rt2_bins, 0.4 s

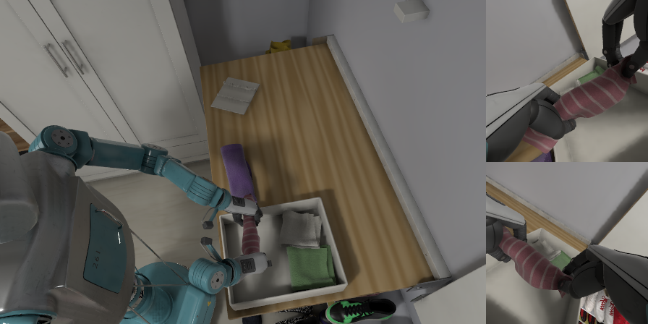R 519 -80 956, 3 24 -97, 100 -1 2, 1, tips 15 41 123, 22 56 125, 4 58 125. L 523 52 923, 3 -19 -98, -100 -1 -3, 3, tips 15 -41 122, 21 -59 124, 4 -59 124. Base. Camera 541 -356 1915, 0 55 -84, 98 -16 -11

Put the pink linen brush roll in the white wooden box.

0 128 128 128 128 128 128 255 128 128 128 128 128 128 128 128 128 128 128 128 128 128 128 255 128 128 128 128 128 128 128 128 128 122 116 126
